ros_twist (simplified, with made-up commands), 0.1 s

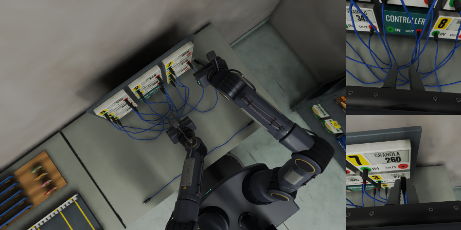R 643 -191 286, 70 0 -71, 0 -100 0, 11. L 552 3 111, 71 -1 -71, -1 -100 0, 22. Base. Camera 436 59 1260, 11 -6 -99, -60 -80 -2

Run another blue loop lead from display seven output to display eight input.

right_twist: {linear: {x: 0.010, y: 0.001, z: -0.006}, angular: {x: 0.00, y: 0.00, z: 0.00}}
right_gripper: {position: 0.000}
left_twist: {linear: {x: 0.000, y: 0.000, z: 0.000}, angular: {x: 0.00, y: 0.00, z: 0.00}}
left_gripper: {position: 0.022}
cmd_vel: {linear: {x: 0.000, y: 0.000}, angular: {z: 0.00}}
